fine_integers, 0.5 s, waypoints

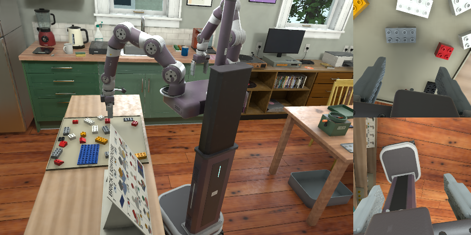R 304 -172 303, 0 0 -100, 0 -100 0, 94. L 335 443 119, 3 1 -100, 97 -23 2, 79. Base. Camera -953 863 866, 71 -50 -50, -54 -84 8
30441,-17175,30294,-31407,0,28,9400,33525,44261,11866,24562,19495,448,7900,0,0,0

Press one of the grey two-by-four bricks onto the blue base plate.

30444,-17159,30290,-31414,1,19,9400,31897,48322,6179,22704,21767,70,7900,-5,-2,0
